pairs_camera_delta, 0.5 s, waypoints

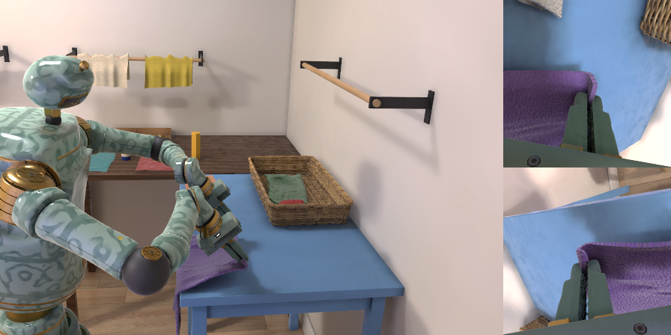R -25 237 1257, 60 71 36, -79 61 10, 4. L -64 160 1481, 60 72 35, 78 -61 -9, 3. Base. Camera 715, 4 -94 -33

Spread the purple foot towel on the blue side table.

R: position x=+0 y=+0 z=+0 rotation rx=+0.0 ry=+0.0 rz=+0.1 grip=-4 | L: position x=+0 y=+0 z=+0 grip=-3 | base forward=+53 left=+1 turn_left=+0.0
